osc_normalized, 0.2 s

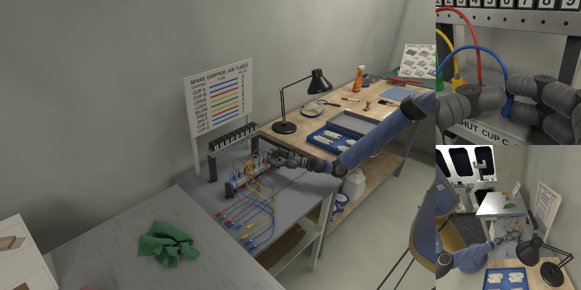R 848 -262 110, 94 33 -4, 33 -94 2, 1, tips 0 -14 159, 15 7 161, -15 13 161. Base. Camera 175 685 941, 63 -55 -54, -69 -72 -7

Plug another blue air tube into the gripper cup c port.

[0.007, 0.008, 0.022, 0.000, 0.000, 0.000, 1.00, 0.000, -0.076, 0.036, 0.000, 0.079, 0.028, 0.000, 0.065, 0.031, 0.000, 0.000, 0.000]
